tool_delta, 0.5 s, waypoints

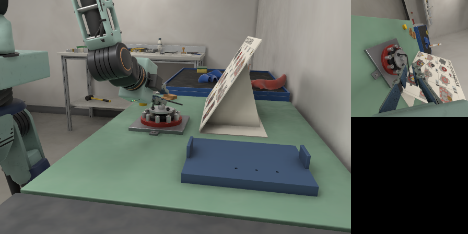R -36 181 813, 31 42 85, 15 -91 39, 18. Base. Camera 1137, 1 29 96, 100 -2 0

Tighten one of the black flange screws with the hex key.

R499516500555500500500 B500500500
